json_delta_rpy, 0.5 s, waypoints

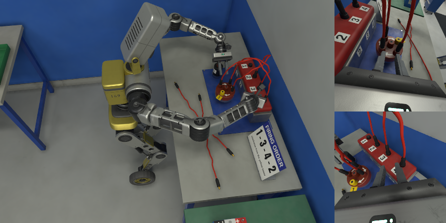R 666 -130 1038, 52 65 -56, 81 -58 8, 26. L 556 101 971, 1 -85 -53, -100 -2 1, 26. Base. Camera 106 -910 2168, 6 54 -84, 99 -12 -1

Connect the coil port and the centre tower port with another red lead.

{"right": {"position": {"x": -77.8, "y": -16.4, "z": 5.9}, "rotation": {"roll": -28.2, "pitch": 7.5, "yaw": 15.8}, "grip": 0.25}, "left": {"position": {"x": -73.4, "y": 17.3, "z": -28.7}, "rotation": {"roll": 28.9, "pitch": 3.1, "yaw": 4.8}, "grip": 0.25}, "base": {"forward": -0.2, "left": -0.1, "turn_left": 0.0}}
